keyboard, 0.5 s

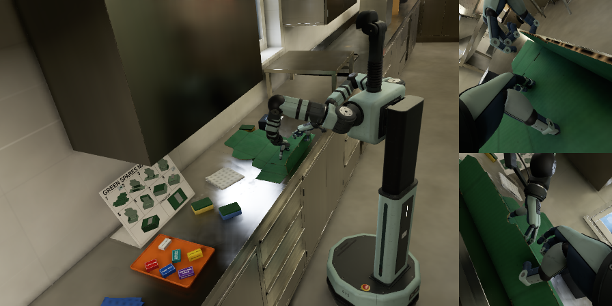R 267 1009 1881, -33 94 2, -94 -33 8, 29, tips 14 11 91, 13 68 91, 5 37 62, -8 34 55. L 172 1064 1845, 1 100 2, -51 3 -86, 81, tips 13 13 102, 17 -90 104, 3 -91 104, -11 -92 101. Base. Camera 1975, -7 48 87, 99 14 0

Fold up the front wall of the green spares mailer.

R> a32 f17 w18 i1 j6 x2 L> middle 0 0 1
